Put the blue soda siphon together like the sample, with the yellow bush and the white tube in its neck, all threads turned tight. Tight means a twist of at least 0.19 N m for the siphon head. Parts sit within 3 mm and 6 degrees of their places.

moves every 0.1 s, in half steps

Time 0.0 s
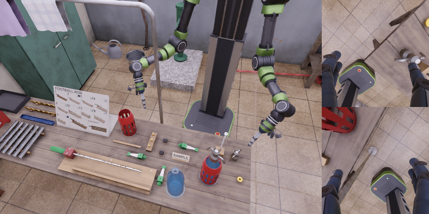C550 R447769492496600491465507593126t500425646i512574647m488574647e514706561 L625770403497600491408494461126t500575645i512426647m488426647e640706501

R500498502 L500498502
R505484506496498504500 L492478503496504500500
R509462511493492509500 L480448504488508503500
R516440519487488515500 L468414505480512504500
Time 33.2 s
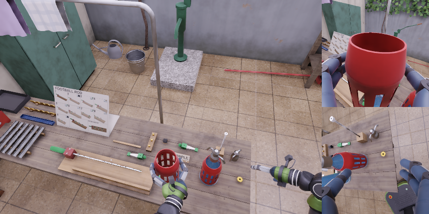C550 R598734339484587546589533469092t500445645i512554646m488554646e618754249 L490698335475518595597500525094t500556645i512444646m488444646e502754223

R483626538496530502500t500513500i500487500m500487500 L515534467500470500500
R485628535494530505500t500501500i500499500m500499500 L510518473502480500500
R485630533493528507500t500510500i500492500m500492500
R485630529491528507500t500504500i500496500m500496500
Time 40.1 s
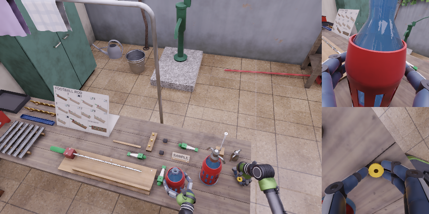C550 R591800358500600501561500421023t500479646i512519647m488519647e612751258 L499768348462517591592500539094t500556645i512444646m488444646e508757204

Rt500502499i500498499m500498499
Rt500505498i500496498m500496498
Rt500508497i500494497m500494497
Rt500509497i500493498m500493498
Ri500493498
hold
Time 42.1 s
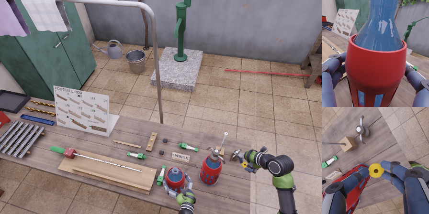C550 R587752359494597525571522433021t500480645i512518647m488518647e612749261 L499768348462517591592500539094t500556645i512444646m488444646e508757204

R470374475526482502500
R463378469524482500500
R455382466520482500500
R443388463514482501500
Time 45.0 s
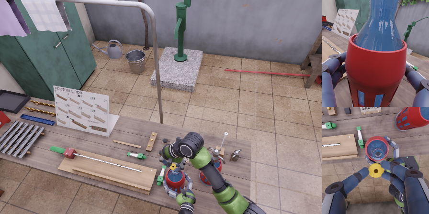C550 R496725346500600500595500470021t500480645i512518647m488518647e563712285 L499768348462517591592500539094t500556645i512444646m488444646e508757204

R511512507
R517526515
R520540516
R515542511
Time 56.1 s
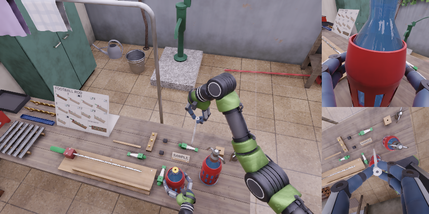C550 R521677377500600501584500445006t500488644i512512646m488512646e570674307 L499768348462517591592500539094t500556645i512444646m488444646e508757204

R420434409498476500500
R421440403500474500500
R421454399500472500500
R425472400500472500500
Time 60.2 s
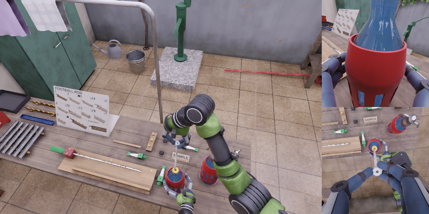C550 R500678349500600500595500470006t500488645i512512646m488512646e557682296 L499768348462517591592500539094t500556645i512444646m488444646e508757204

R508510499
R506510497
R502512498
R502510498
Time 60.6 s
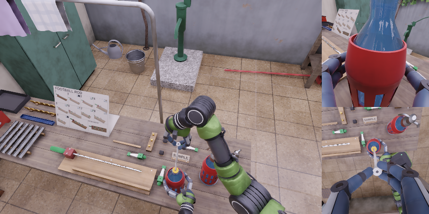C550 R501680349500600500595500470006t500488645i512512646m488512646e558684296 L499768348462517591592500539094t500556645i512444646m488444646e508757204

R502508498
hold
hold
hold
hold
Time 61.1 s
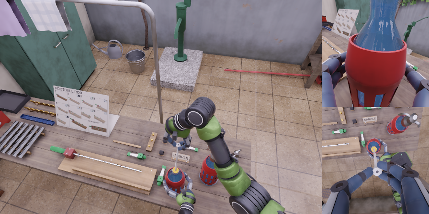C550 R501681349500600500595500470006t500488645i512512646m488512646e558685296 L499768348462517591592500539094t500556645i512444646m488444646e508757204

hold
hold
hold
hold
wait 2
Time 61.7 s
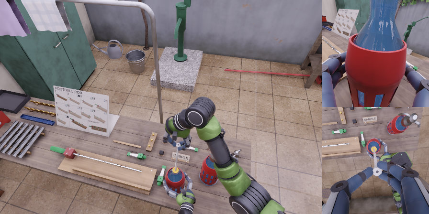C550 R501681349500600500595500470006t500488645i512512646m488512646e558685296 L499768348462517591592500539094t500556645i512444646m488444646e508757204

R498518498
R496540498500500498500
R492568499500500496500 Li500530499m500530499
R490582499501500494500
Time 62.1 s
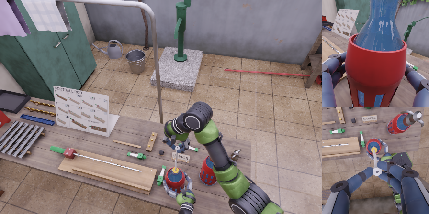C550 R500687349501600500595499470006t500488645i512512646m488512646e558689294 L499768348462517591592500539094t500556645i512444646m488444646e508757204

R490594499
R490598497502498496500
R494602499500500496500
R498602498
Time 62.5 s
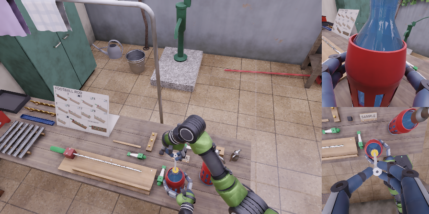C550 R498706349505600500595496470006t500488645i512512646m488512646e559698291 L499768348462517591592500539094t500556645i512444646m488444646e508757204

R502602498
R502600498
R502596498
R502590498
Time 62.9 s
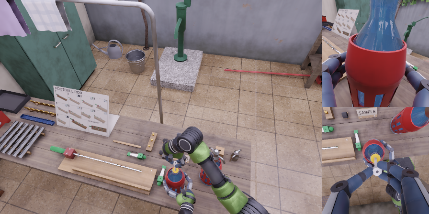C550 R498723349505600500595495470006t500488645i512512646m488512646e562708287 L499768348462517591592500539094t500556645i512444646m488444646e508757204

R502580498
R502568500
R502554500
R504540498
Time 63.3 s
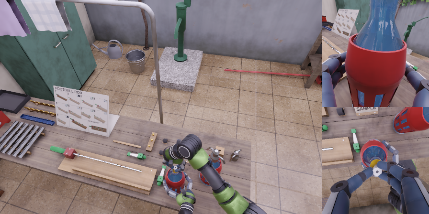C550 R498735349505600500595495470006t500488645i512512646m488512646e564714285 L499768348462517591592500539094t500556645i512444646m488444646e508757204

R502522498
R502510498
hold
hold
Rt500506498i500494498m500493497
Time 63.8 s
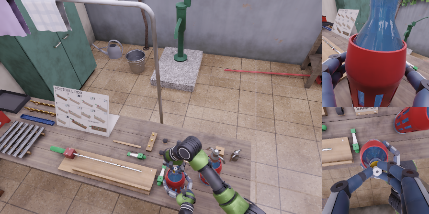C550 R498737349505600500595495470006t500488645i512512646m488512646e565715284 L499768348462517591592500539094t500556645i512444646m488444646e508757204

Rt500501500i500500501m500500501
Rt500499500i500502500m500502500
Rt500498499i500503500m500503500
Rt500497499i500504499m500504499
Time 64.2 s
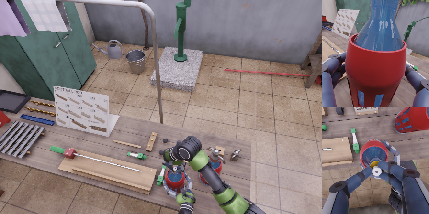C550 R498737349505600500595495470011t500485645i512513646m488514646e565715284 L499768348462517591592500539094t500555645i512444646m488444646e508757204

Rt500493500i500508500m500507500
Ri500509501m500509501
Ri500508501m500508501
Ri500503501m500503501
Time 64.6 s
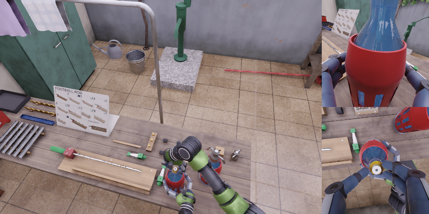C550 R498737349505600500595495470026t500479645i512522647m488522646e565715284 L499768348462517591592500539094t500555645i512444646m488444646e508757204

Rt500499500m500499500
Ri500499500m500499500
Rm500499500
hold
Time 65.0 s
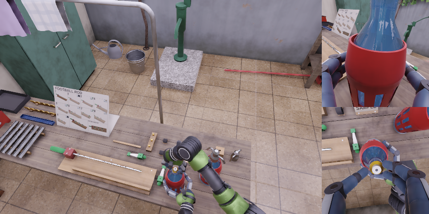C550 R498737349505600500595495470026t500478645i512522647m488521647e565715284 L499768348462517591592500539094t500555645i512444646m488444646e508757204

hold
Ri500499500
hold
hold
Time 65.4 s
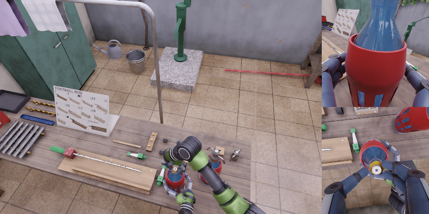C550 R498737349505600500595495470026t500478645i512521647m488521647e565715284 L499768348462517591592500539094t500555645i512444646m488444646e508757204

hold
hold
hold
hold
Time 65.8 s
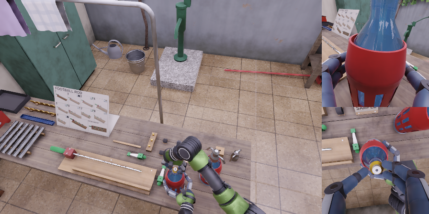C550 R498737349505600500595495470026t500478645i512521647m488521647e565715284 L499768348462517591592500539094t500555645i512444646m488444646e508757204

R504464502t500491500i500509500m500508500
R507430507502500502500t500483500i500517500m500517500
R519408532509506507500t500476500i500524500m500524500
R531412559513512513500
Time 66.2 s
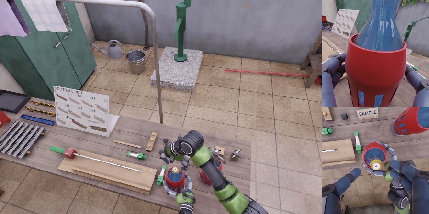C550 R500726352503600502595498468064t500459645i512540647m488540647e564712286 L499768348462517591592500539094t500556645i512444646m488444646e508757204

R548430586520518518500
R559446601522520520500t500496500
R570466606524522520500
R574476608526522520500m500501500
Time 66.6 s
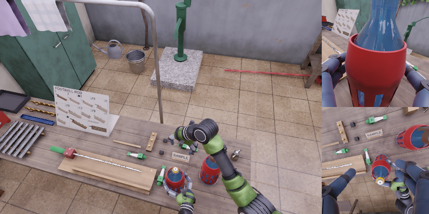C550 R508718367493599513591511459077t500452645i512546647m488546647e570710292 L499768348462517591592500539094t500555645i512444646m488444646e508757204

R580484605526522520500i500501500
R585488601526522518500
R591492596525524516500
R596498592523524514500
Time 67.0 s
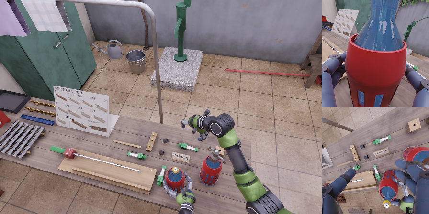C550 R523716388485594531581529450077t500452645i512547647m488546647e579713295 L499768348462517591592500539094t500555645i512444646m488444646e508757204

R602508585521524514500
R605518579517524513500
R608534567513526509500
R607550555507526507500
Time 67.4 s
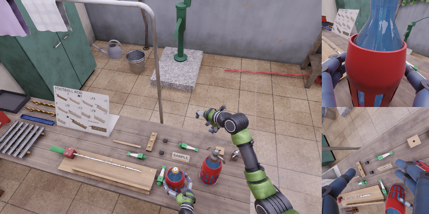C550 R541719401484589542571540442077t500452645i512547647m488546647e588717297 L499768348462517591592500539094t500555645i512444646m488444646e508757204

R602570537498524504500
R596584522490522503500
R591594506484520499500
R588596494480520498500
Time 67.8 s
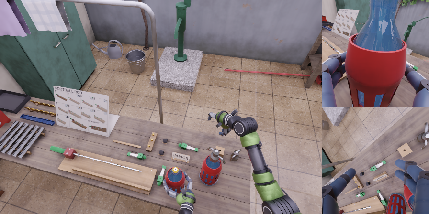C550 R558734405488592538562537431077t500452645i512547647m488546647e596723295 L499768348462517591592500539094t500555645i512444646m488444646e508757204

R587598484476520496500
R584598478474520496500
R584600475473520494500
R584598473473520494500
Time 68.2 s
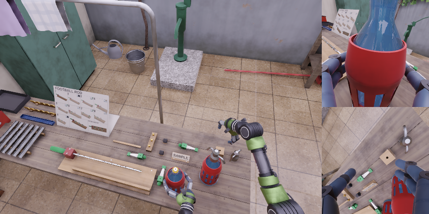C550 R573751402494597525554524419077t500452645i512547647m488546647e602727293 L499768348462517591592500539094t500555645i512444646m488444646e508757204

R582598469471520494500
R578594469471520494500
R569586468474518496500
R562574470478516496500
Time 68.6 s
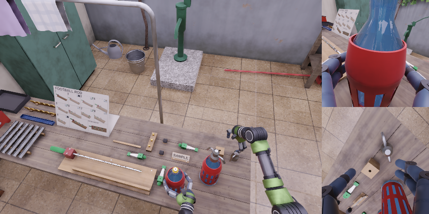C550 R585766397498599511545510411077t500452645i512547647m488546647e606729291 L499768348462517591592500539094t500555645i512444646m488444646e508757204

R550560474482514498500
R536546479486510497500
R523528486
R511514491496502498500
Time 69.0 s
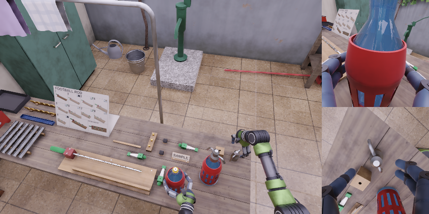C550 R592776393500600501539501408077t500452645i512547647m488546647e609730291 L499768348462517591592500539094t500555645i512444646m488444646e508757204

R504502496
R500498498
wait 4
R496498498
hold
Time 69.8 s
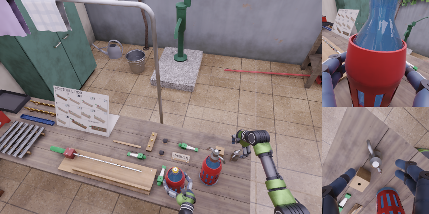C550 R592776393500600501539500408077t500452645i512547647m488546647e609730291 L499768348462517591592500539094t500555645i512444646m488444646e508757204

hold
hold
hold
R500526498t500509500i500492500m500492500
R500554498t500512500i500488500m500488500
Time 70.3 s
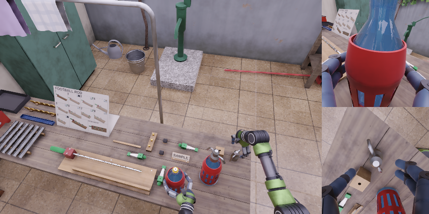C550 R592777393500600501539501408074t500454645i512545647m488545647e609730291 L499768348462517591592500539094t500555645i512444646m488444646e508757204

R500578498498502500500t500512500i500488500m500488500
R500582498t500502500i500499500m500499500
R500578498t500507499i500495499m500495499
R500570498t500502500i500498500m500498500
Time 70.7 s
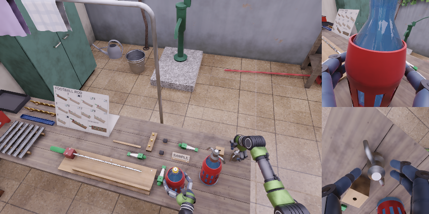C550 R592790393500600499539499408055t500464645i512536647m488536647e609730291 L499768348462517591592500539094t500555645i512444646m488444646e508757204

R500556498t500507499i500493499m500493499
R500544498t500500501i500498500m500498500
R500526498t500505500i500496500m500496500
Rt500498500i500501500m500501500
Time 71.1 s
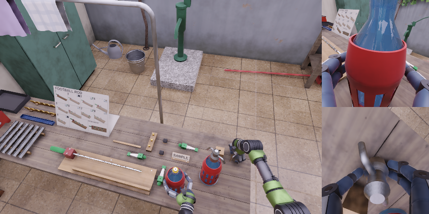C550 R592799393500600500538500408045t500469645i512531646m488531646e609729292 L499768348462517591592500539094t500555645i512444646m488444646e508757204

Rt500498500i500501500
hold
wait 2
Rt500505500i500495500m500496500
hold
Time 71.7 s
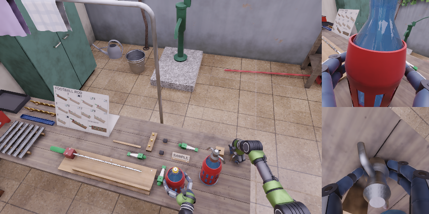C550 R592799393500600500538500408044t500469645i512530646m488531646e609729292 L499768348462517591592500539094t500555645i512444646m488444646e508757204

Rt500505500m500496500
Rt500505500i500501500m500496500
Rt500502500i500501500m500496500
Rt500499500m500499500
Rt500512496i500491498m500492498
Rt500522492i500483496m500485496
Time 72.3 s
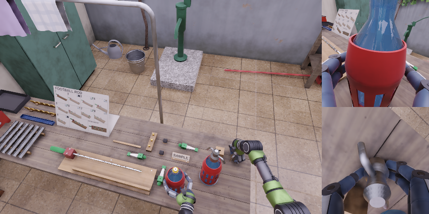C550 R592800393500600500539500408037t500474645i512528646m488527646e609729292 L499768348462517591592500539094t500555645i512444646m488444646e508757204

Rt500516495i500488497m500489497
Rt500516495i500486497m500486497
Rt500519494i500484496m500484496
Rt500521493i500482495m500482495
Rt500521492
Rt500522492i500481495m500482494
R500492498m500481494
R498466498t500523491i500480494m500480494
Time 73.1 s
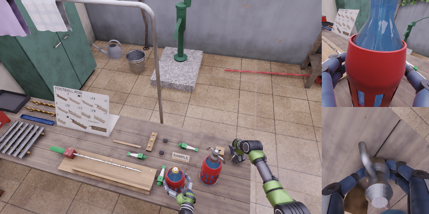C550 R592799393500600500538500408035t500475644i512528646m488527646e609729292 L499768348462517591592500539094t500555645i512444646m488444646e508757204

R494432501502496500500
R481400508506490501500t500524491i500479494
R467380515512484501500t500526490i500478493m500478493
R452376522516478501500t500528488i500476492m500476492
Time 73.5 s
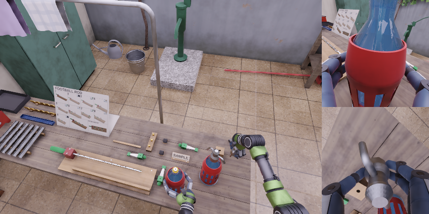C550 R588783395500600504544504410035t500475644i512528646m488527646e608730291 L499768348462517591592500539094t500555645i512444646m488444646e508757204

R442378525520472500500
R432384528522468502500
R426388529526466502500
R422394529526464502500
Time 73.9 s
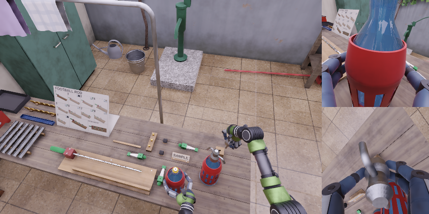C550 R577763400497598518560516422035t500476644i512528646m488527646e605728292 L499768348462517591592500539094t500555645i512444646m488444646e508757204

R418396529528464502500
R414398528530464501500
R410400524530466501500
R405402518530466501500
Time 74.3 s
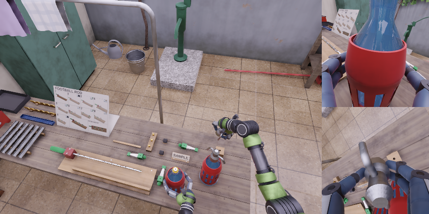C550 R562746406491594533575528440035t500476644i512528646m488527646e600724295 L499768348462517591592500539094t500555645i512444646m488444646e508757204

R403406513528466500500
R396414503526466498500
R391422492522466498500
R385434476516464497500
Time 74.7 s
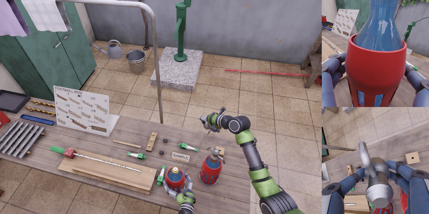C550 R544732407484588544585535461034t500476644i512528646m488527646e594719297 L499768348462517591592500539094t500555645i512444646m488444646e508757204

R386444460510464495500
R389454444501464492500
R391462429495462490500
R396468419491460489500
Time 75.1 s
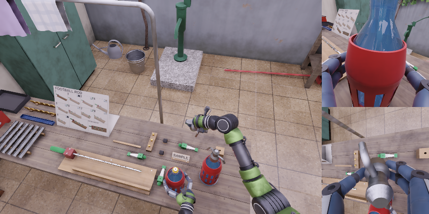C550 R524724397479589541593531481034t500476644i512528646m488527646e585714298 L499768348462517591592500539094t500555645i512444646m488444646e508757204

R404474408487460487500
R413474403485458485500
R423478398484458483500i500475492m500475491
R435478395484458483500
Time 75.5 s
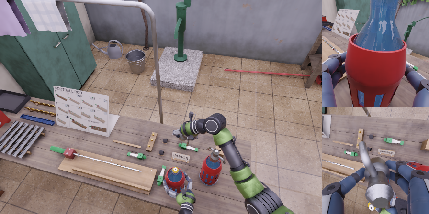C550 R509721381479593528598521503034t500476644i512528646m488527646e577710297 L499768348462517591592500539094t500555645i512444646m488444646e508757204

R443480395484460481500
R453480396484460479500
R459482397484460479500
R469484400484460477500
